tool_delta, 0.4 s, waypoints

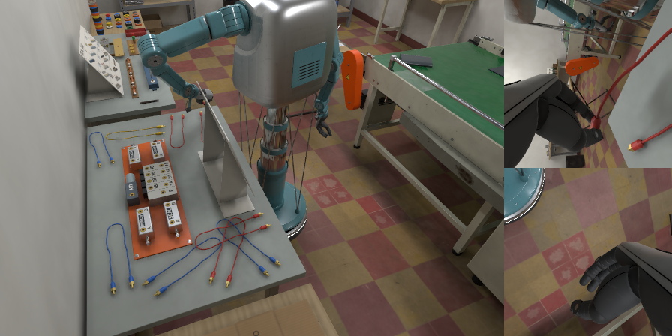R 474 1191 1638, 59 70 -40, -37 67 64, 25, tips 15 27 124, 21 67 125, 4 67 126. L -225 891 1491, -16 80 58, -92 9 -37, 3, tips 13 -33 124, 16 -57 125, 6 -45 64. Base. Camera 1795, 1 67 75, 100 -2 0

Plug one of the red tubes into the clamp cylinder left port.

R500500500500500500501t500500500i500500500m500500499 L536568459474519460497t502493498i501506498m500500499 B500500500
